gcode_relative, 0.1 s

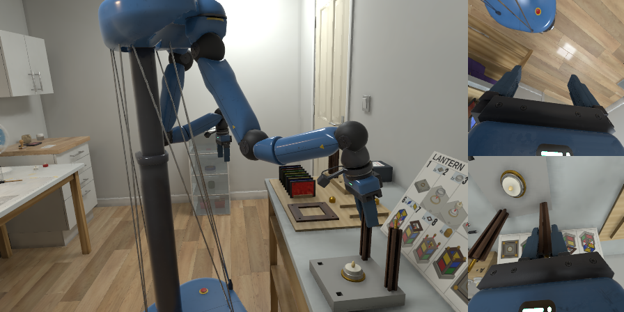R 327 -712 149, 24 -7 -97, 27 96 0, 23. L 271 244 110, 0 0 -100, 0 100 0, 94. Base. Camera -248 -1283 512, 34 91 -24, 93 -36 -5

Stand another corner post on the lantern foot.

T1 G91 G1 X0.2 Y-0.1 Z-2.4 A0.0 B0.0 C0.0 S0.0
